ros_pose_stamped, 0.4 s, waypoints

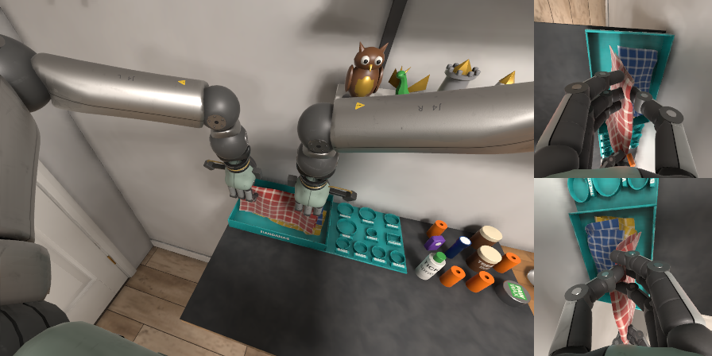R 551 41 166, 31 0 -95, -95 -1 -31, 0, tips 0 -8 143, 23 -6 143, 0 7 148, -23 -7 143. L 553 218 165, 32 0 -95, 95 -1 32, 0, tips 0 14 146, 23 -8 147, 0 -3 145, -23 -8 147. Base. Camera 134 27 650, 69 22 -69, 31 -95 0
right_pose: {position: {x: 0.5507, y: 0.0407, z: 0.1662}, orientation: {x: -0.700, y: 0.697, z: -0.113, w: 0.109}}
right_gripper: {position: 0.0000}
right_thumb: {thumb_x: 0.0000, thumb_y: -0.0079, thumb_z: 0.1432}
right_index: {index_x: 0.0230, index_y: -0.0062, index_z: 0.1430}
right_middle: {middle_x: 0.0000, middle_y: 0.0074, middle_z: 0.1479}
right_ring: {ring_x: -0.0230, ring_y: -0.0072, ring_z: 0.1427}
left_pose: {position: {x: 0.5531, y: 0.2183, z: 0.1648}, orientation: {x: 0.700, y: 0.695, z: 0.114, w: 0.114}}
left_gripper: {position: 0.0000}
left_thumb: {thumb_x: 0.0000, thumb_y: 0.0143, thumb_z: 0.1459}
left_index: {index_x: 0.0230, index_y: -0.0075, index_z: 0.1466}
left_middle: {middle_x: 0.0000, middle_y: -0.0028, middle_z: 0.1445}
left_ring: {ring_x: -0.0230, ring_y: -0.0075, ring_z: 0.1466}
base: {forward: 0.0000, left: 0.0000, turn_left: 0.000}

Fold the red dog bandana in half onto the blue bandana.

right_pose: {position: {x: 0.5114, y: 0.0418, z: 0.1667}, orientation: {x: -0.704, y: 0.700, z: -0.088, w: 0.085}}
right_gripper: {position: 0.0005}
right_thumb: {thumb_x: 0.0000, thumb_y: 0.0029, thumb_z: 0.1377}
right_index: {index_x: 0.0230, index_y: -0.0059, index_z: 0.1430}
right_middle: {middle_x: 0.0000, middle_y: -0.0057, middle_z: 0.1425}
right_ring: {ring_x: -0.0230, ring_y: -0.0077, ring_z: 0.1424}
left_pose: {position: {x: 0.5116, y: 0.2187, z: 0.1654}, orientation: {x: 0.703, y: 0.699, z: 0.090, w: 0.091}}
left_thumb: {thumb_x: 0.0000, thumb_y: 0.0118, thumb_z: 0.1450}
left_index: {index_x: 0.0230, index_y: -0.0078, index_z: 0.1468}
left_middle: {middle_x: 0.0000, middle_y: 0.0059, middle_z: 0.1398}
left_ring: {ring_x: -0.0230, ring_y: -0.0079, ring_z: 0.1468}
base: {forward: 0.0001, left: 0.0001, turn_left: 0.000}
